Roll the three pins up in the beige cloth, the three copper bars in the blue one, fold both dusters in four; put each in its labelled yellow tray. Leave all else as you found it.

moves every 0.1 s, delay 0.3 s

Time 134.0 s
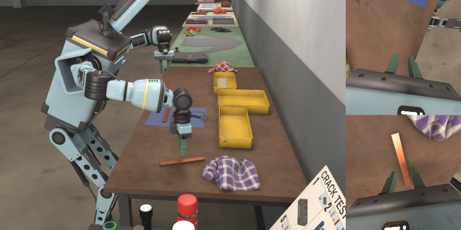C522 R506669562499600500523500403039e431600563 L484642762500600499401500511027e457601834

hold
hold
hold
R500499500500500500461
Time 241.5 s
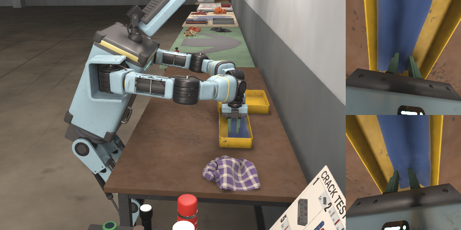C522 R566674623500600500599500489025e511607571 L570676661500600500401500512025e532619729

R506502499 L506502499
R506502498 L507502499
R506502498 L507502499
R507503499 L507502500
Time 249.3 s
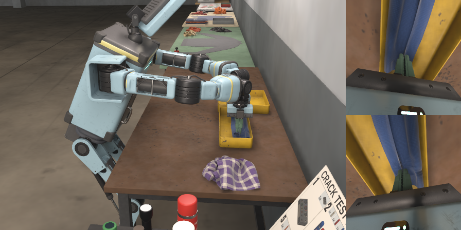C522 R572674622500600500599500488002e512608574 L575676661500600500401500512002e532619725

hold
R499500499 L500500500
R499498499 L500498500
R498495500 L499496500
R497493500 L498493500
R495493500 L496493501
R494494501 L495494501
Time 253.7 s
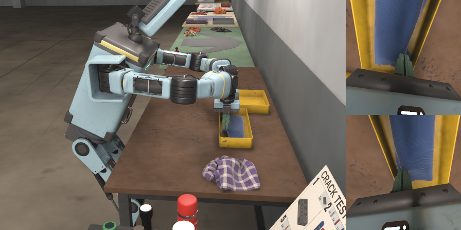C522 R557669624499600500599501488002e508605566 L562671662500600500401500512002e532620735

R502510500 L501510500
R502510500 L501509500
R502507500 L501508500
R502505499 L501505500
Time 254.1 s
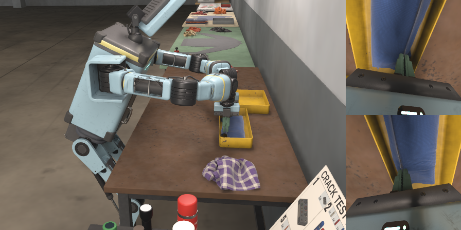C522 R557673624500600499599500489002e508607566 L562675663500600500401500511002e532621734

hold
L500503500
hold
R500502500
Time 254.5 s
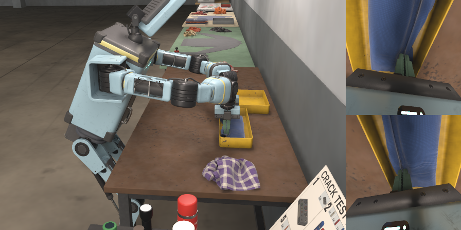C522 R558676624500600499599499489002e509609567 L562678663500600500401500511002e532622734

hold
L500501500500500500500
R500501500500500500514 L500501500500500500507
R499501500500500500507 L499501501
R498501500500500501508 L498501501500500500509
R497501500 L497500500
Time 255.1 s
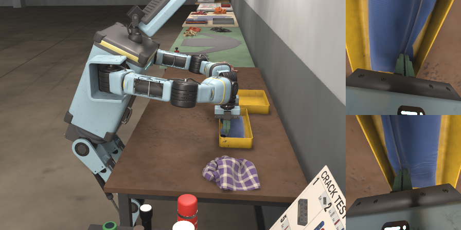C522 R558676624501600499599499489002e509609567 L562678662500600500401500511002e532622734

R496501501500500500504 L497500500500500500507
R496500500 L496501501
R497500500 L497501501
L498501500
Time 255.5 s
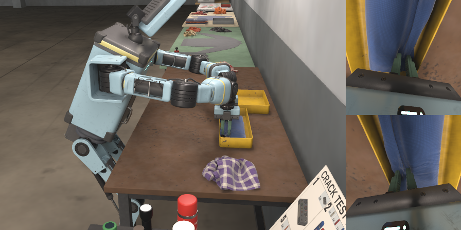C522 R557677624500600499599500489016e509609566 L561678663501600500401501511014e532622735

R498501500 L499501500
hold
hold
R499498500 L500497500
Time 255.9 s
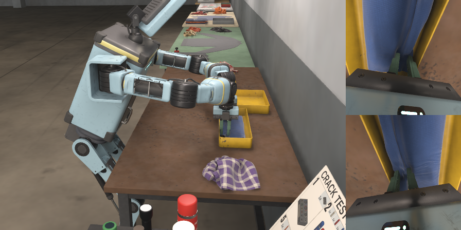C522 R557677624500600499599500489019e508609566 L560679663500600500401500511021e532623735

R499493500501500500500 L500492499
R501487500 L502487499500501501500
R503485500501501500514 L503485499500501501513
R509487499 L508487499
R513491498500500500526 L513490498500500500524
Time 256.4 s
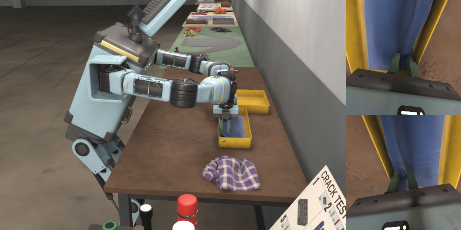C522 R556675624500600500599500489020e508608566 L560677663500600500401500511021e532622735

R515495497 L516494497
R517498497500500500521 L516497496500500500521
R517500497 L516499496
R516502497500500500516 L516501497500500500516
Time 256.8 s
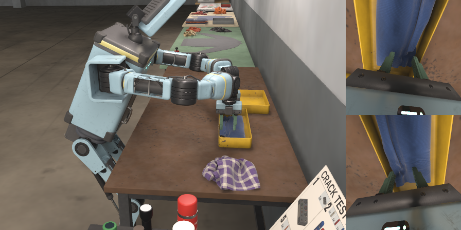C522 R560670624500600501599500488048e509606566 L565671662499600500401499512048e532619733

R513502498 L513502498
R510502498 L509502499
L505501499500500499500
hold
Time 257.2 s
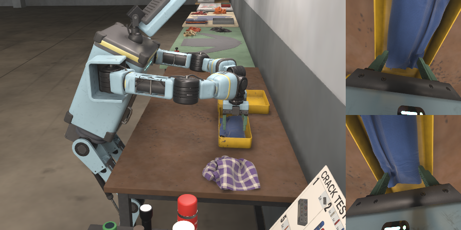C522 R567670623500600501599500488078e511607570 L571671661499600500401499512078e533618728

L500500500
hold
hold
R501502500 L500502500
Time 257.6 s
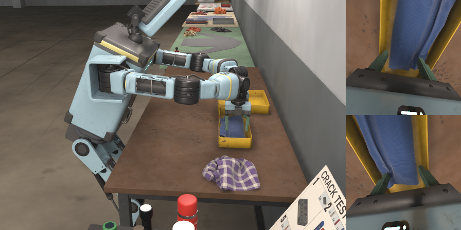C522 R569670622500600501599500488078e511607572 L573672660500600500401500512078e532618726

R502504500499500500500 L500505499
R501507500 L501508499
R501509499 L501509499499500500500
R501510499 L500510499
R500510500 L500510499
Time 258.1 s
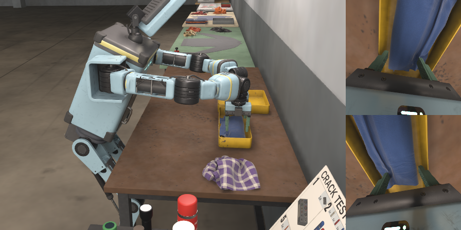C522 R570672622500600500599500488078e512608572 L573673660500600500401500512078e532618726

R500509500 L500509500
R500507500 L500507500
hold
L500501500
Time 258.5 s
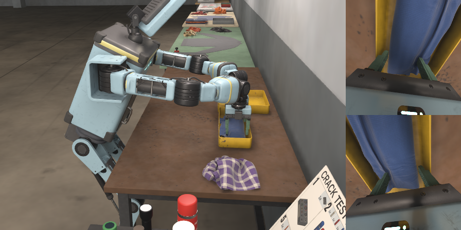C522 R570676622500600500599500488078e512610573 L573677660500600500401500512078e532621726

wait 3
R500500500500500500490 L500500500500500500490
R500500500500500500490 L500500500500500500490
R500500500500500500490 L500500500500500500490
R500500500500500500490 L500500500500500500490
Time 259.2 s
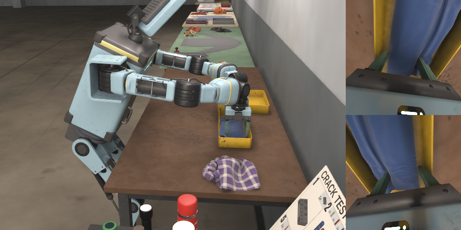C522 R570677622500600500599500488078e512610573 L573678660500600500401500512078e532621726

R500500500500500500490 L500500500500500500490
R499500500500500500490 L500500500500499500490
R499500500500500500490 L500500500500499500490
R500500500500500500490 L500500500500500500490
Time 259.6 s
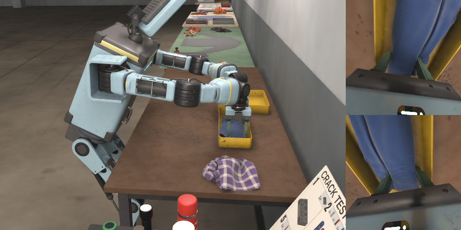C522 R570677622500600500599500488063e512610573 L573678660500600500401500512064e532621726

hold
hold
R500498500 L501498500
R500494500 L501494500
R502488500 L502488500e501491501
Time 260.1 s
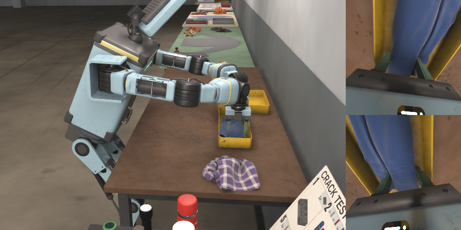C522 R570677622500600500599499488063e512610573 L573678660500600500401500512063e532621726

R503483500500500500500 L503483500e502488499
R504484500500500500490 L503485499500500500490e501490497
R507484499500500500490 L506484499500500500490
R508485499 L507485499500500500491
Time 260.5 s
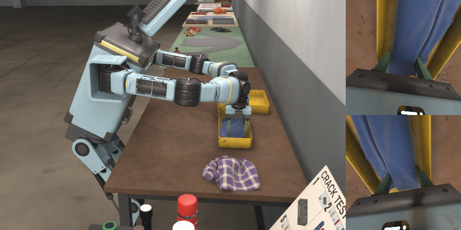C522 R570674622500600500599500488057e512609573 L574676660500600500401500512057e532620726

R506491500 L506491499
R503496500
hold
hold
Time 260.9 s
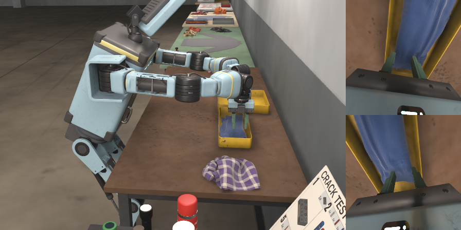C522 R573667622500600500599500488043e512606574 L576669660500600500401500512042e532616724

R499501500500500500507 L499501500500500500507
R497503500500500500521 L498503500500500500521
R495505501 L496505501
R495507501500500500517 L495506501500500500518
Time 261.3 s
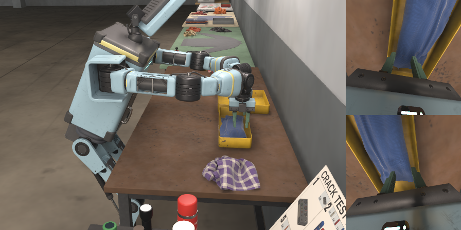C522 R573666622500600500599500488043e513605575 L577668659500600500401500512042e532615723

R495507500 L495507501
R495508500 L496509501
R497508500 L497509500
R498509501 L498508500
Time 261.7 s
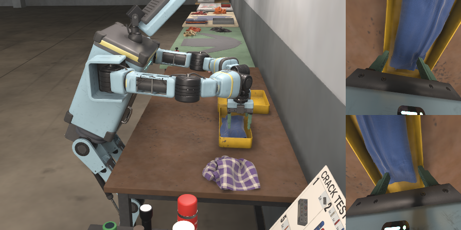C522 R571669622500600500599500488076e512606574 L575670660500600500401500512077e532616724

R499509500 L499508500
R499509500 L499509500
R500509500 L500509500
R500509500 L500509500
